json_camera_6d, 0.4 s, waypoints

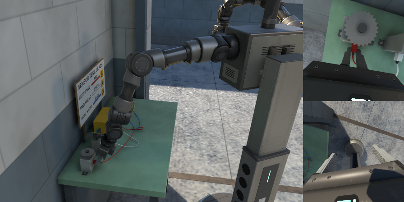R 470 -391 1802, -3 90 44, 93 -14 33, 110. L -253 287 1270, -42 78 46, 16 -44 89, 17. Camera 869, 3 -90 -44
{"right": {"position": [0.470, -0.391, 1.802], "rotation": [-0.357, -0.420, 0.834, 0.934, -0.136, 0.331], "gripper": 0.110}, "left": {"position": [-0.253, 0.287, 1.270], "rotation": [-0.894, -0.444, -0.061, 0.155, -0.435, 0.887], "gripper": 0.017}}

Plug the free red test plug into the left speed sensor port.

{"right": {"position": [0.471, -0.391, 1.802], "rotation": [-0.357, -0.420, 0.834, 0.934, -0.136, 0.332], "gripper": 0.110}, "left": {"position": [-0.252, 0.286, 1.269], "rotation": [-0.893, -0.445, -0.061, 0.155, -0.434, 0.888], "gripper": 0.032}}
